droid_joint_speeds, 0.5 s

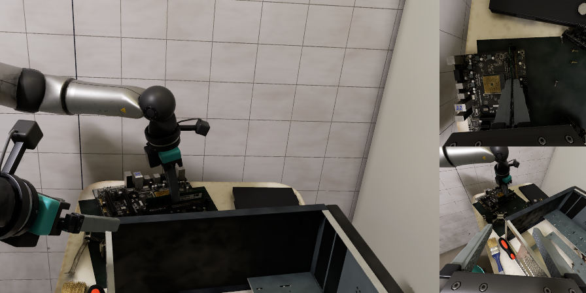R joints 25 41 -21 142 -115 75 4, 346 -22 234, 41 72 -57, 87 -50 -1, 80. L joints 46 46 -44 84 -132 90 40, 487 317 48, 18 13 -97, 29 -95 -8, 2. Torso joints 168. Camera 437 -597 636, 13 88 -45, 99 -11 8

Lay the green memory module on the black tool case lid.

[0.00, 0.00, 0.00, 0.00, 0.00, 0.00, 0.00, 0.00, 0.04, 0.02, 0.03, 0.04, 0.04, 0.05, 0.01, 1.00, 0.000]
